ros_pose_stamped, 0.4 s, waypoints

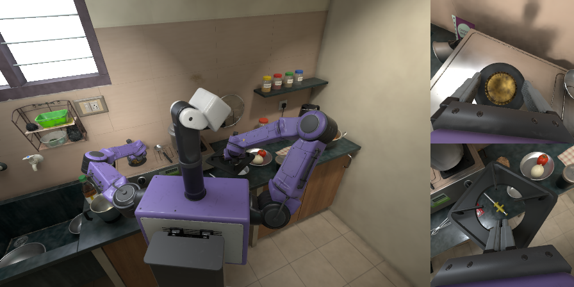R 450 -98 307, 53 12 -84, 22 -97 0, 5. L 642 553 147, 46 45 -76, 70 -71 0, 88. Base. Camera -392 -135 974, 83 12 -55, 11 -99 -5
right_pose: {position: {x: 0.4502, y: -0.0977, z: 0.3067}, orientation: {x: -0.953, y: -0.108, z: -0.280, w: 0.032}}
right_gripper: {position: 0.0047}
left_pose: {position: {x: 0.6420, y: 0.5535, z: 0.1467}, orientation: {x: -0.870, y: -0.355, z: -0.318, w: 0.130}}
left_gripper: {position: 0.0885}
base: {forward: 0.0000, left: 0.0000, turn_left: 0.000}

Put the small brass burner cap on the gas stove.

right_pose: {position: {x: 0.4499, y: -0.0976, z: 0.3079}, orientation: {x: -0.953, y: -0.108, z: -0.283, w: 0.032}}
right_gripper: {position: 0.0000}
left_pose: {position: {x: 0.6394, y: 0.5513, z: 0.1549}, orientation: {x: -0.869, y: -0.355, z: -0.318, w: 0.130}}
left_gripper: {position: 0.0881}
base: {forward: -0.0001, left: 0.0000, turn_left: 0.000}
